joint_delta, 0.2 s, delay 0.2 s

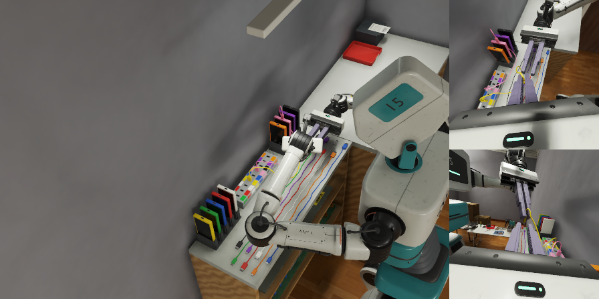R joints 54 66 -70 99 -9 58 -103, 428 -118 184, 0 100 0, 100 0 0, 19. L joints 92 27 -75 114 -97 67 23, 427 -78 214, 26 -59 -77, -92 -40 -1, 6. Torso joints 352. Base. Camera -139 1036 1544, 44 -53 -72, -83 -55 -11

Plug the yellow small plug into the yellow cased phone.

L551427461557348616887494 B500500500
